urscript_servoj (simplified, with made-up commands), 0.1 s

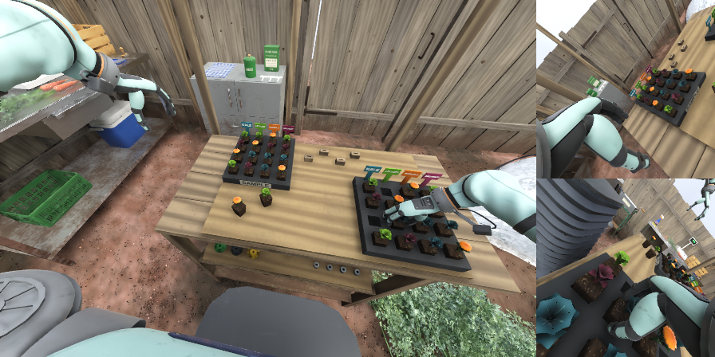R joints 34 73 -39 95 135 -80 -51, 418 -318 57, 0 0 -100, 1 100 0, 32, tips 13 16 105, 18 60 105, 3 60 105. L joints 59 100 -34 114 118 -78 44, 449 348 322, 0 0 -100, -97 26 0, 63, tips 13 -1 104, 18 -77 105, 3 -77 105. Torso joints 294. Base. Head 10 46. Camera 110 15 559, 63 12 -77, 18 -98 -1
right: servoj([0.5950, 1.2785, -0.6785, 1.6626, 2.3521, -1.3973, -0.8935])
right: rq_move(155)
right: set_thumb([0.013, 0.016, 0.105])
right: set_index([0.018, 0.060, 0.105])
right: set_middle([0.003, 0.060, 0.105])
left: servoj([1.0225, 1.7487, -0.5955, 1.9935, 2.0669, -1.3666, 0.7696])
left: rq_move(55)
left: set_thumb([0.013, -0.001, 0.104])
left: set_index([0.018, -0.077, 0.105])
left: set_middle([0.003, -0.077, 0.105])
set_torso([0.294])
set_base([0.000, 0.000, 0.0000])
set_head([0.1766, 0.7970])

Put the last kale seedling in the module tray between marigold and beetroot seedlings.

right: servoj([0.5960, 1.2824, -0.6771, 1.6667, 2.3550, -1.3982, -0.8904])
right: rq_move(142)
right: set_thumb([0.013, 0.014, 0.105])
right: set_index([0.018, 0.061, 0.106])
right: set_middle([0.003, 0.063, 0.105])
left: rq_move(53)
left: set_index([0.018, -0.078, 0.105])
set_base([0.000, 0.000, 0.0002])
set_head([0.1746, 0.7956])
